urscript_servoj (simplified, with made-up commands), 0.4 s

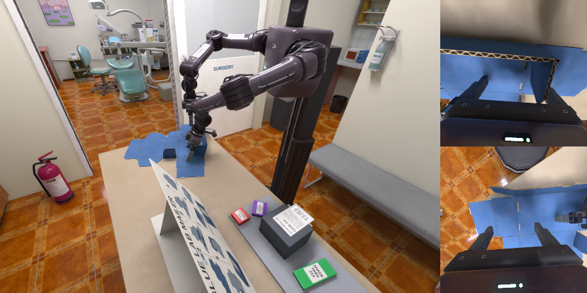R joints 91 27 -112 86 -68 2 150, 503 -128 102, 1 0 -100, 1 100 0, 90. L joints 76 22 -112 86 -50 -31 149, 524 73 17, 38 0 -92, 1 100 0, 110. Torso joints 854. Base. Camera 479 922 635, -12 -81 -57, -99 13 2
right: servoj([1.5814, 0.4686, -1.9595, 1.5053, -1.1837, 0.0270, 2.6215])
right: rq_move(46)
left: servoj([1.3267, 0.3837, -1.9608, 1.4989, -0.8709, -0.5379, 2.5983])
left: rq_move(0)
set_torso([0.854])
set_base([0.000, 0.000, 0.0000])

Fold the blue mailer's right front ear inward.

right: servoj([1.6112, 0.6879, -1.9758, 1.8606, -1.1976, -0.0764, 2.7298])
left: servoj([1.3033, 0.3673, -1.9753, 1.4529, -0.8373, -0.5225, 2.5733])
set_torso([0.853])
set_base([0.000, 0.000, 0.0006])
